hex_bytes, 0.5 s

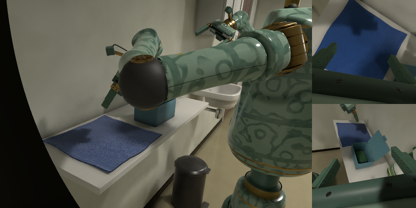R 233 37 1042, -76 46 -46, -64 -44 63, 110. L -124 225 705, -49 85 17, 24 -6 97, 110. Camera 393, 2 32 95, 100 -6 0

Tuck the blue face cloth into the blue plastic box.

80180080180180080000077B908B419ED76D5E9000
